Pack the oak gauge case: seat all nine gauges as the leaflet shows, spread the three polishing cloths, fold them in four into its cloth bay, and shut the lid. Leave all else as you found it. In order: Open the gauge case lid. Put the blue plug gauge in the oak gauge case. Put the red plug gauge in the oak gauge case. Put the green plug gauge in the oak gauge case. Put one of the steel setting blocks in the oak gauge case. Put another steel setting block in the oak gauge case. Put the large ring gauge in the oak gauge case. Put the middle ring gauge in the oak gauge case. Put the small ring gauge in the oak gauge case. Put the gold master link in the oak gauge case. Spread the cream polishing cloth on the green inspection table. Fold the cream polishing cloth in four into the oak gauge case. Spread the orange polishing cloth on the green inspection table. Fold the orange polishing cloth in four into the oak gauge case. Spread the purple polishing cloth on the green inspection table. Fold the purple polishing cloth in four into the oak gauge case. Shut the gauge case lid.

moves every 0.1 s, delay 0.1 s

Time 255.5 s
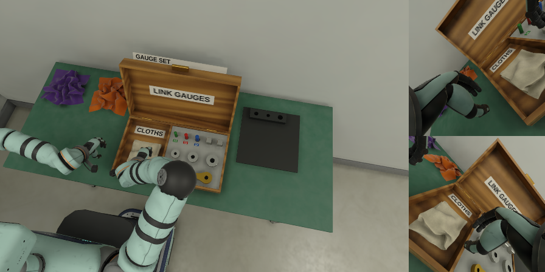C569 R438738313500600500520500598031t513518604i518560605m504561605e482640273 L390738323500600500480500402030t512482604i518439605m503439605e313682316

hold
hold
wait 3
B500503500
B500513500
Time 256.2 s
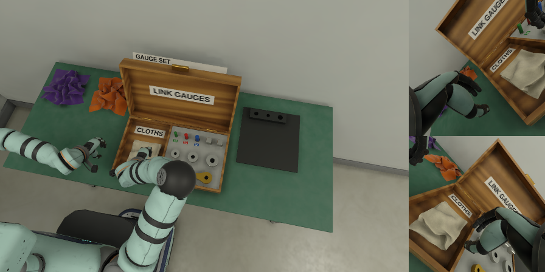C569 R438738313500600500519500598031t513518604i518560605m504561605e482640273 L390738323500600500480500402030t512482604i518439605m503439605e313682316

L499499499 B500526500
B501539500
B501549500
B501556500
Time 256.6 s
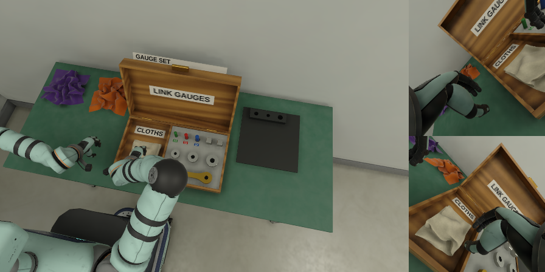C569 R429738315500600500519500598031t513518604i518560605m504561605e471640275 L382738324499600500480500402030t512482604i518439605m503439605e303682318

B501560500
B500559500
B500555500
B501548500
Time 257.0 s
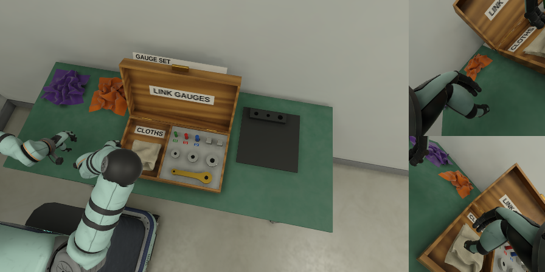C569 R402738321501600500519500598031t513518604i518560605m504561605e447640280 L354738330500600500480500402030t512482604i518439605m503439605e278682323

B501538500
B500526500
B500513500
hold
